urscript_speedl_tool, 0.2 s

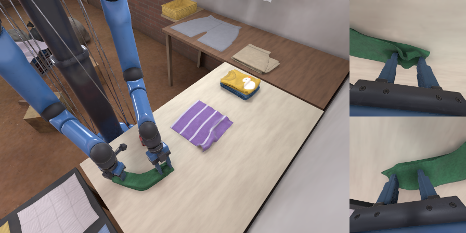R -277 800 288, 0 100 -1, 95 0 -31, 42. L -62 795 321, 25 90 -34, 80 0 60, 42. Base. Camera 1566, -1 78 62, 100 2 0

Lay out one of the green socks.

speedl(in_tool([0.000, -0.013, 0.000, 0.00, 0.00, 0.00]), a=5) # right
rq_move(142) # right
speedl(in_tool([0.001, 0.015, 0.000, 0.00, 0.00, 0.00]), a=5) # left
rq_move(140) # left
set_base([0.000, 0.000, 0.00])
